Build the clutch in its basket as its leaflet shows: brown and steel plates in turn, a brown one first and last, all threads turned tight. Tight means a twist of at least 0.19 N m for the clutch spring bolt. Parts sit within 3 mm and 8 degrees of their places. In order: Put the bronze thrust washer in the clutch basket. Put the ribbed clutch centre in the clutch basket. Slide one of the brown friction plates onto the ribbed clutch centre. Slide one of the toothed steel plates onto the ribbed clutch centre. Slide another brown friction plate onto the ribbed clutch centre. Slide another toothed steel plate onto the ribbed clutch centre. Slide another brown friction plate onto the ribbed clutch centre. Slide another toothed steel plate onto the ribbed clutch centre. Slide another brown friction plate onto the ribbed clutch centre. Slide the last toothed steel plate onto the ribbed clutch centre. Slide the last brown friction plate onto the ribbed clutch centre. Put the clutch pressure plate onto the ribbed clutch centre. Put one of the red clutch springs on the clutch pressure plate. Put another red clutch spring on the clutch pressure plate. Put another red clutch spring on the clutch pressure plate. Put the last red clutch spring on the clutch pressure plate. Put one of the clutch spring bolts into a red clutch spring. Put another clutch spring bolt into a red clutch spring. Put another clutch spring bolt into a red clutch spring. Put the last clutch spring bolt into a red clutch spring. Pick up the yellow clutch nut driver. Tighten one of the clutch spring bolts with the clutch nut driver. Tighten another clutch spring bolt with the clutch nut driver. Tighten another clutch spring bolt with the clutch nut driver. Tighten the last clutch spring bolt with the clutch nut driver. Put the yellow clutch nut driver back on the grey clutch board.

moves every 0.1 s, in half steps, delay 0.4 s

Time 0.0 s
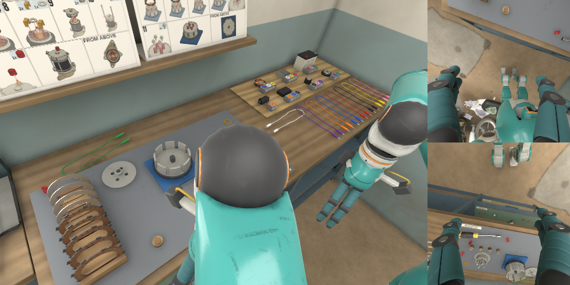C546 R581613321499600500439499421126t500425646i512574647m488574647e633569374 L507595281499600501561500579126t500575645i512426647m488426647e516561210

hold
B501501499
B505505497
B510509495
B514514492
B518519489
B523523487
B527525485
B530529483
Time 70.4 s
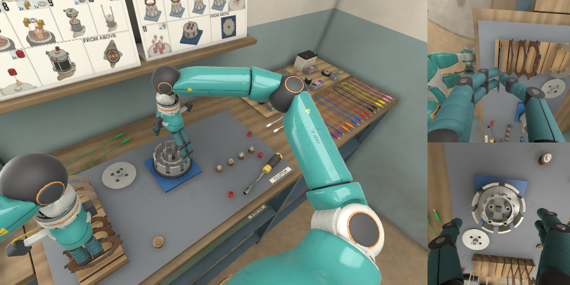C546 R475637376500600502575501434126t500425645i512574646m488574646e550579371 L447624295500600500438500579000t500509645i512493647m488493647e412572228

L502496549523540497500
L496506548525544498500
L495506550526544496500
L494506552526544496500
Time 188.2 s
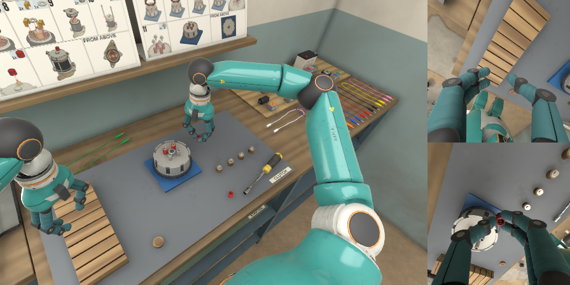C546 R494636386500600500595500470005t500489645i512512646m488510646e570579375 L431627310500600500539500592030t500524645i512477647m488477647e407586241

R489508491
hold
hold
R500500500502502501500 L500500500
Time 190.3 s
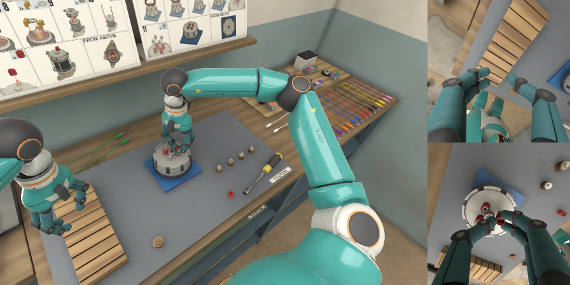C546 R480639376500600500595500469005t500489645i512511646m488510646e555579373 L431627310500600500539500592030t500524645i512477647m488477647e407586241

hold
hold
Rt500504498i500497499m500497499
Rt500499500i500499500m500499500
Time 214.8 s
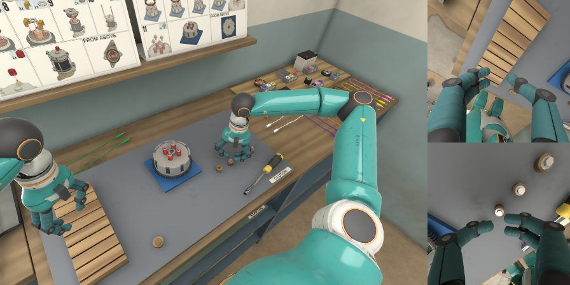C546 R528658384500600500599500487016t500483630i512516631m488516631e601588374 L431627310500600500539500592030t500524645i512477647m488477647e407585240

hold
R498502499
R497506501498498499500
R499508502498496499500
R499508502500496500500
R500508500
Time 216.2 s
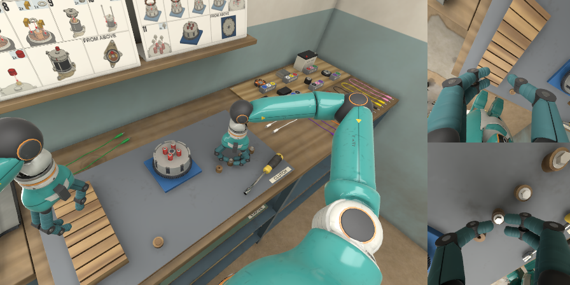C546 R527664384500600500599500489016t500483630i512516631m488516631e600590375 L431627310500600500539500592030t500524645i512477647m488477647e407585241

hold
hold
hold
hold
hold
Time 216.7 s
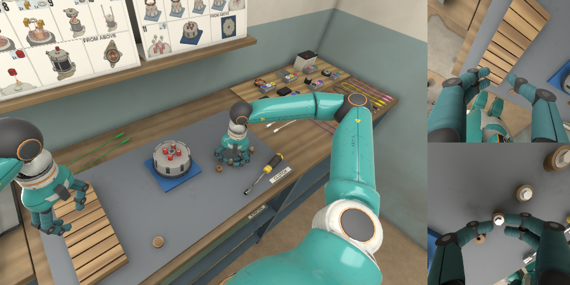C546 R527665384500600500599500489016t500483629i512516631m488516631e600590375 L431627310500600500539500592030t500524645i512477647m488477647e407585241

R500498500
R500496500
R500496500
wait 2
Rt500504500i500496500m500496500
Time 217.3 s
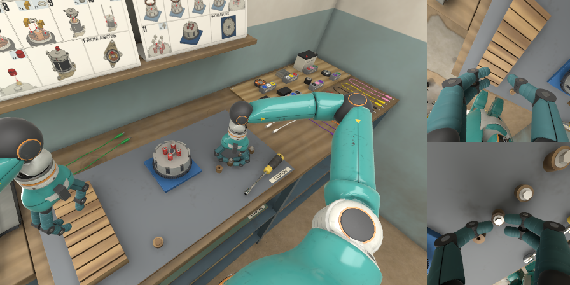C546 R527665384500600500599500489017t500483629i512516631m488516631e600590375 L431627310500600500539500592030t500524645i512477647m488477647e407585241

Rt500505500i500495500m500495500
Ri500495500m500495500
Rt500504500i500495500m500495500
Rt500503500i500495500m500495500
Rt500503500i500495500m500495500
Rt500499500i500499500m500498500
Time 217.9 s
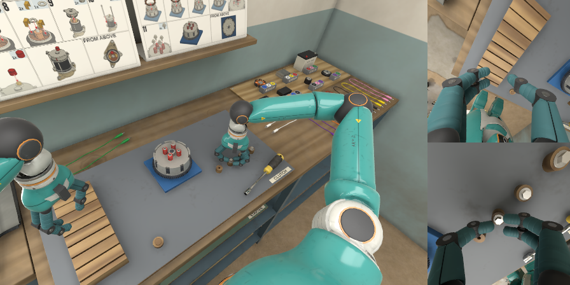C546 R527664384500600500599500489011t500485629i512514631m488513631e600590375 L431627310500600500539500592030t500524645i512477647m488477647e407585241

R500500500t500502498i500497498m500499499
Rt500504497i500495497m500498498
Rt500505497i500495497
hold
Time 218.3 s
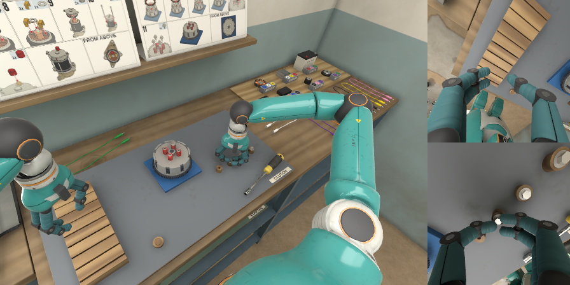C546 R527664384500600500599500489003t500489630i512510632m488507631e600590375 L431627310500600500539500592030t500524645i512477647m488477647e407585241

Rt500506497i500493497m500498499
Ri500493496m500498499
R500496500m500498499
R500488500i500492496
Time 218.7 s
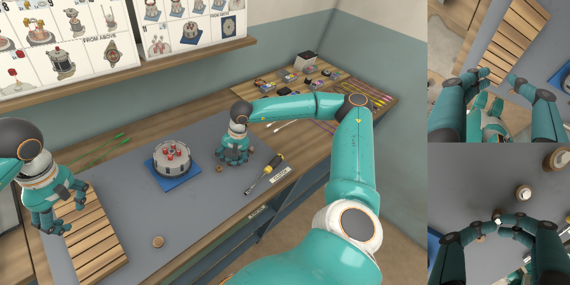C546 R527664384500600500599500489002t500489629i512510631m488505629e600590375 L431627310500600500539500592030t500524645i512477647m488477647e407585241

R499476502
R496464500m500499500
R480452495t500507496i500491495
R459446493
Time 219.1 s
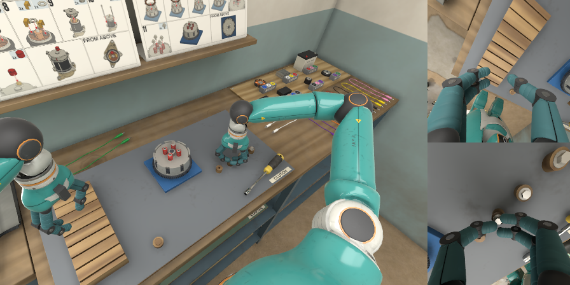C546 R527664384500600500599500489001t500489630i512510632m488503628e600590375 L431627310500600500539500592030t500524645i512477647m488477647e407585241

R440444488
R425444486
R420446483e419472505
R417446484500498500500
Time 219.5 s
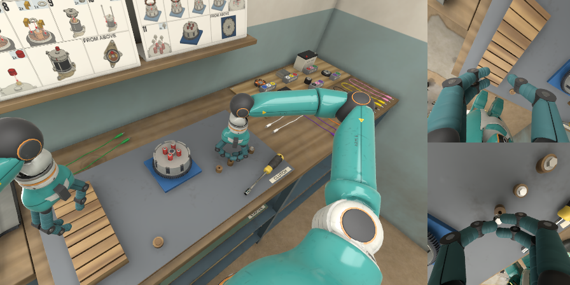C546 R526656384500600500599500489000t500489630i512510632m488503628e599588375 L431627310500600500539500592030t500524645i512477647m488477647e407585241

R417446484
R417450484
R415462483
R413476483
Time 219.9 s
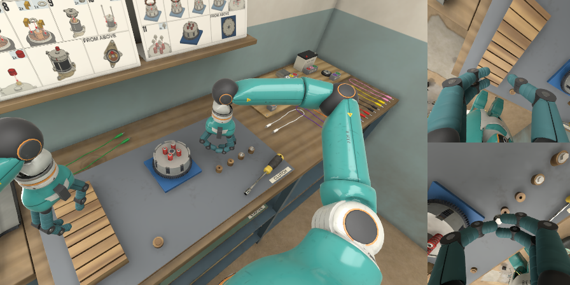C546 R511644381500600500599500489000t500489630i512510632m488502628e585583376 L431627310500600500539500592030t500524645i512477647m488477647e407585241

R428496485
R450512490
R474518495
R492514499
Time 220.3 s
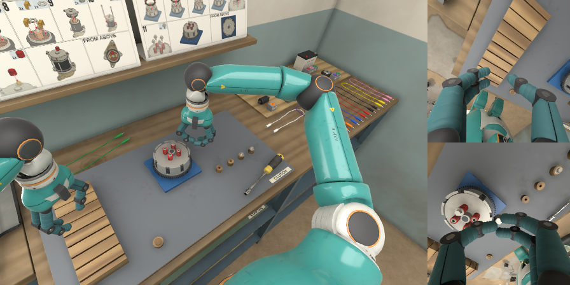C546 R492634377500600499599500490000t500489630i512510632m488502628e567579375 L431627310500600500539500592030t500524645i512477647m488477647e407585241

R500508500
R502504501
hold
hold
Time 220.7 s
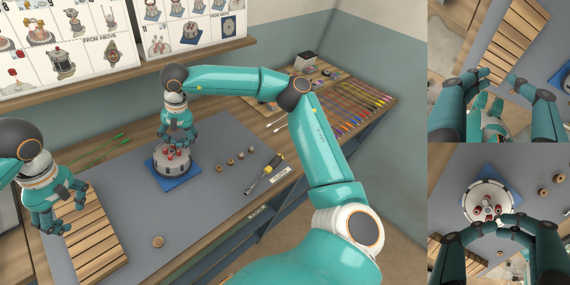C546 R481635374500600499599499490000t500489630i512510632m488502628e555580373 L431627310500600500539500592030t500524645i512477647m488477647e407585241

hold
hold
hold
R500502500
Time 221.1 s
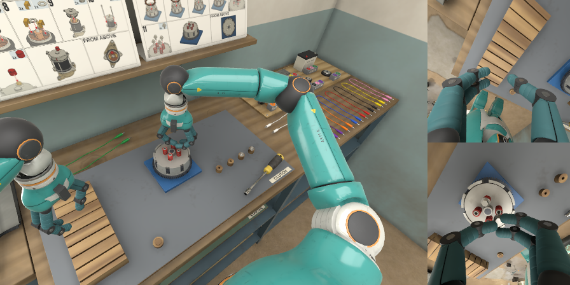C546 R481636374500600500599500490000t500489630i512510632m488502628e555581373 L431627310500600500539500592030t500524645i512477647m488477647e407585241

R500506500
R500510500e501496498
R502512501t500506497i500490494m500499500
R502510501
R501508503
R499508502
R500508500
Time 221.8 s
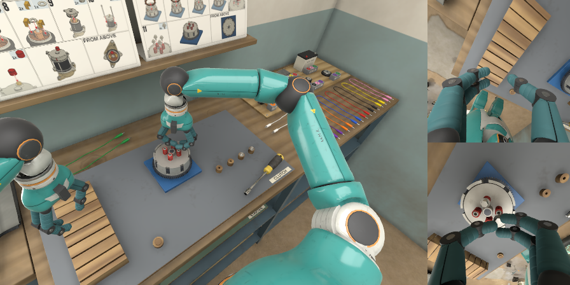C546 R481637374500600499599500490000t500489630i512510632m488502628e555581373 L431627310500600500539500592030t500524645i512477647m488477647e407586241

R500508500
R500508500
R500510500
R500510500
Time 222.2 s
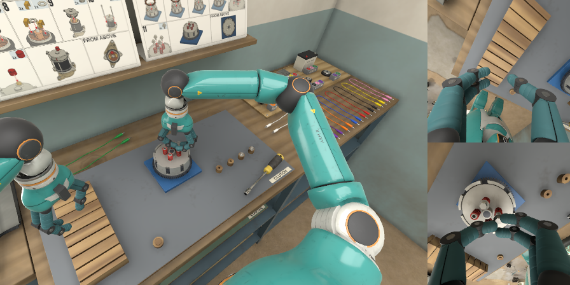C546 R481639375500600500599500490000t500489630i512510632m488502628e556581373 L431627310500600500539500592030t500524645i512477647m488477647e407586241

R500508500
R500500500
hold
hold
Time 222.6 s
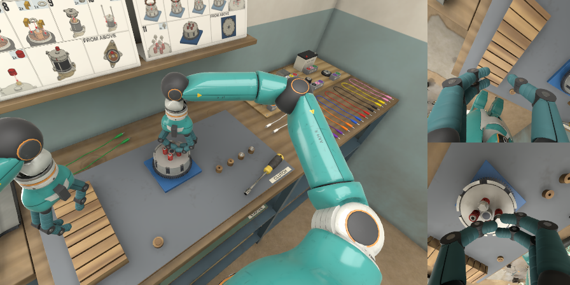C546 R481641375500600500599500490000t500489630i512510632m488502628e556582374 L431627310500600500539500592030t500524645i512477647m488477647e407586241

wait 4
Rt500503499i500495498
Rt500499500i500500501
Rt500498500i500502500m500502500
Rt500497500i500503500m500503500
Rt500496500i500505499m500505500
Rt500494499i500506499m500511501
Rt500496499i500504499m500511502
hold
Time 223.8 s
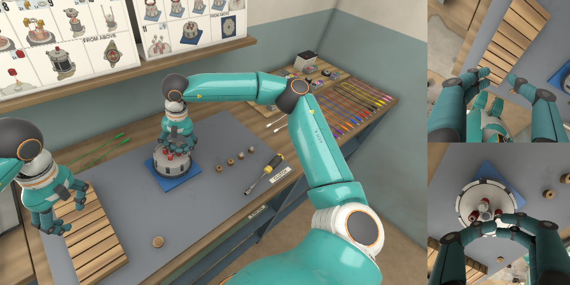C546 R481641375500600500599500490002t500488630i512511632m488502628e556582374 L431627310500600500539500592030t500524645i512477647m488477647e407586241

Ri500500499
Ri500499500m500502501
R500490500
R500476500
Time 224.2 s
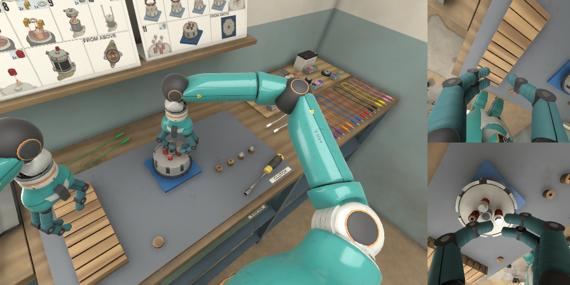C546 R481641375500600500599500490015t500483629i512517631m488513629e556582374 L431627310500600500539500592030t500524645i512477647m488477647e407586241

R507466503500504500500
R521462507500512500500m500501500
R546472514500524500500
R573492524501536498500
R590512530501546498500
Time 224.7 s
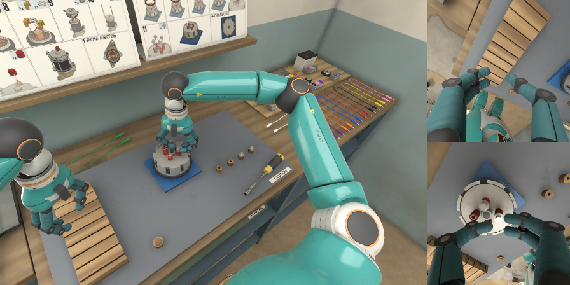C546 R481639375500600500599500490016t500482629i512516631m488515630e556581374 L431627310500600500539500592030t500524645i512477647m488477647e407586241

R594528530500550500500
R591538528500550500500e589508503
R588544529500550500500
R588544529501550498500
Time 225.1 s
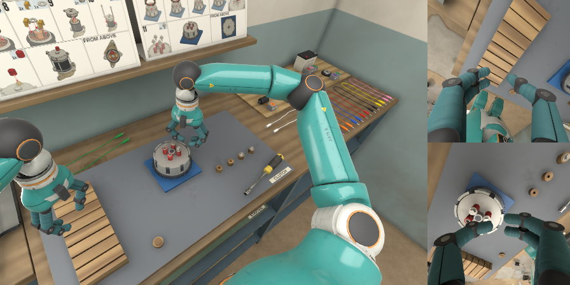C546 R490634378500600500596500473017t500482629i512516631m488516630e565579374 L431627310500600500539499592030t500524645i512477647m488477647e407586241

R591546528501550498500
R589544527500550500500
R586544528500548500500
R573544524500542500500
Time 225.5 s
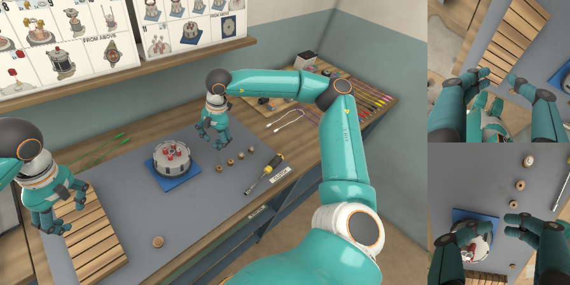C546 R510641384499600500579500439017t500482629i512516631m488516630e585581375 L431627310500600500539499592030t500524645i512477647m488477647e407585240

R552546517499530497500
R529540509499516497500
R512528503500506500500
R502516501
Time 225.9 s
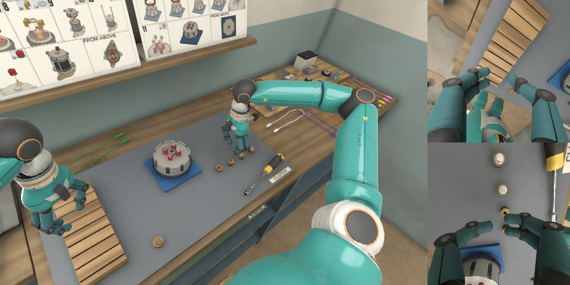C546 R530651391500600500551500414017t500482629i512516631m488516630e602586373 L431627310500600500539499592030t500524645i512477647m488477647e407585240

hold
hold
R500500500
R500502500
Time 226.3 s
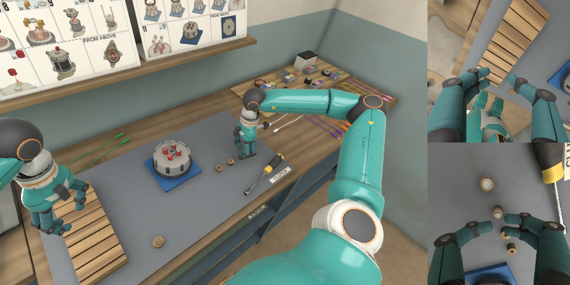C546 R537660393500600500538499407017t500482629i512516631m488516630e608589372 L431627310500600500539500592030t500524645i512477647m488477647e407585240

R500506500500498500500
R502508501500496500500
R502508501
R500510500
R500510500
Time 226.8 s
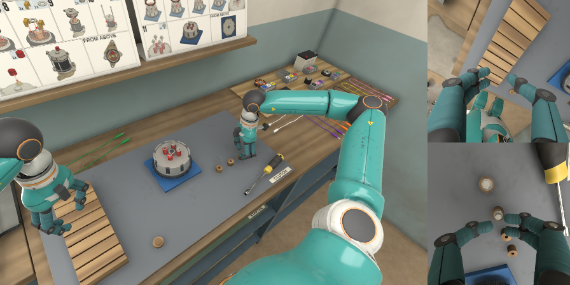C546 R537661393500600500538500407017t500482629i512516631m488516630e607589372 L431627310500600500539500592030t500524645i512477647m488477647e407585241

R500510500
R500510500
R500510500e496494500
R500510500
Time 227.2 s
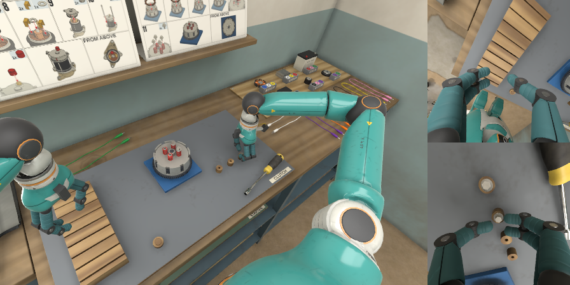C546 R537663394500600500539500408017t500482629i512516631m488516630e607589372 L431627310500600500539500592030t500524645i512477647m488477647e407585241

R500510500
R500500500
hold
hold
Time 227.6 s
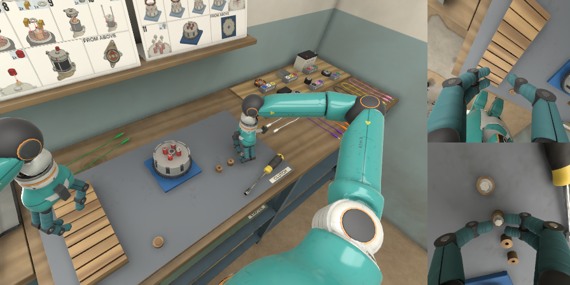C546 R537665394500600500539500408017t500482629i512516631m488516630e607589372 L431627310500600500539500592030t500524645i512477647m488477647e407585241

hold
hold
hold
R500498500i500501500
R500496500
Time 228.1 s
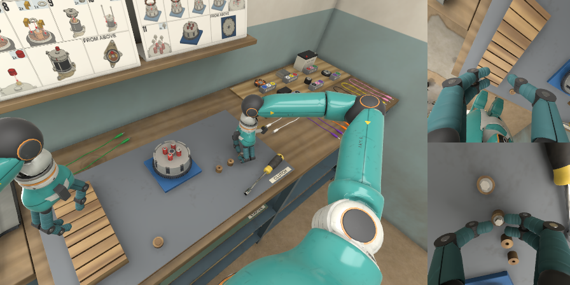C546 R537665394500600500539500408017t500482629i512516631m488516630e607589372 L431627310500600500539500592030t500524645i512477647m488477647e407585241

R500496500
hold
hold
Rt500504500i500496500m500496500
Rt500505500i500495500m500495500
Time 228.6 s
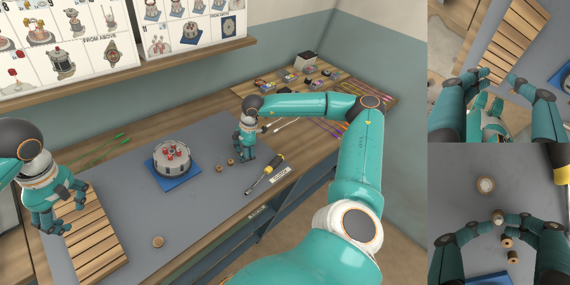C546 R537665394500600500539500408017t500482629i512516631m488516630e607589372 L431627310500600500539500592030t500524645i512477647m488477647e407585241

Ri500495500m500495500
Rt500504500i500495500m500495500
Ri500495500m500495500
Rt500503500i500495500m500495500
Rt500498500i500500499m500495500
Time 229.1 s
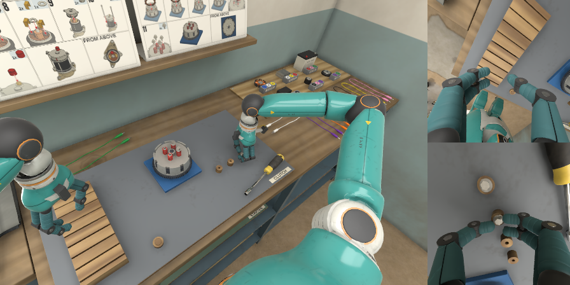C546 R537664394500600500539500408010t500486629i512513631m488513630e607589372 L431627310500600500539500592030t500524645i512477647m488477647e407585241

Rt500501498i500498498m500500499
Rt500504497i500496497m500499498
Rt500506497i500495498m500498498
Rt500506497
